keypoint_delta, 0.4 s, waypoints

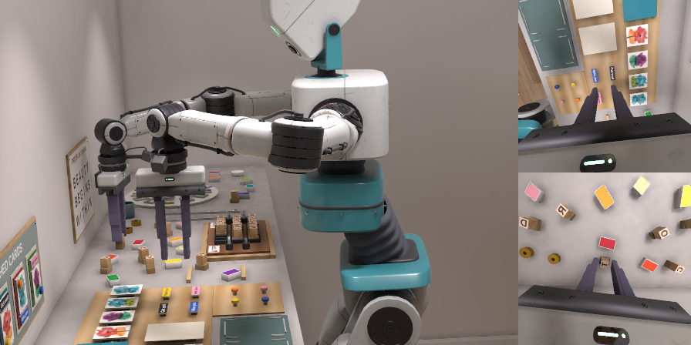R -371 565 1859, 0 100 1, -9 1 -100, 32. L -181 480 1445, 0 100 0, -100 0 -4, 31. Base. Camera 1422, -1 22 98, 100 4 0

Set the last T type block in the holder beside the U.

R500504501497501477501500515 L500500499500499502500499502 B500500500
